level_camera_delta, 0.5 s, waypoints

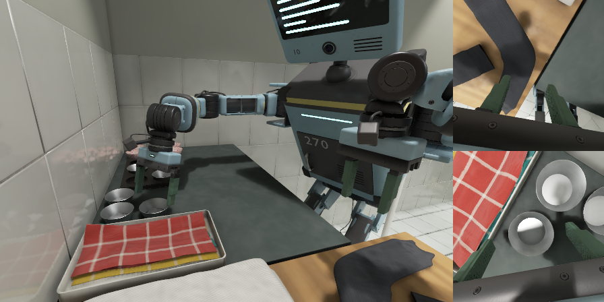R -189 294 518, -14 96 -22, -87 -1 49, 110. L 259 195 349, 0 100 0, -51 0 86, 55. Base. Camera 357, 1 30 95, 100 -3 0

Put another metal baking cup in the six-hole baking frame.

R499530500500493500500 L500500500
